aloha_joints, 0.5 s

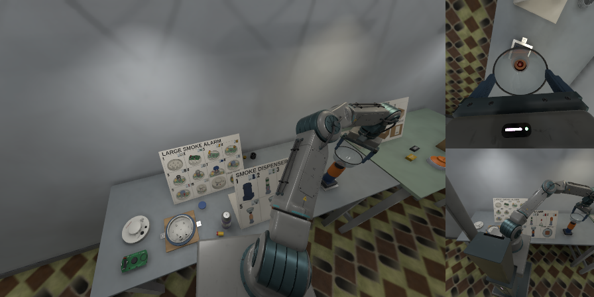R joints 26 62 -61 62 52 80 -26, 459 -517 255, 1 -1 -100, 79 62 0, 109. Torso joints 601. Base. Camera 2 145 814, 70 -6 -71, -9 -100 0
[0.452, 1.087, -1.066, 1.090, 0.909, 1.393, -0.452, 0.99, 0.601, 0.000, 0.000, 0.000]

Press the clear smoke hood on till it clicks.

[0.468, 1.043, -1.068, 1.035, 0.870, 1.463, -0.421, 0.99, 0.600, 0.000, 0.000, 0.000]
